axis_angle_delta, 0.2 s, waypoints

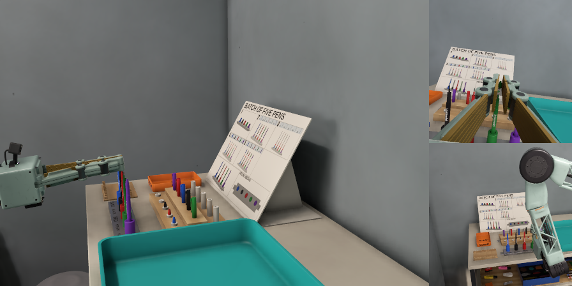R 519 -476 974, 1 -100 10, -100 -1 0, 7. Camera -449 -431 1223, 94 -28 -21, -29 -96 -1

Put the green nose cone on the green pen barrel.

position: 0.0 0.0 -0.4; rotation: -0.55 0.12 -0.83 0.1; gripper: 0.0
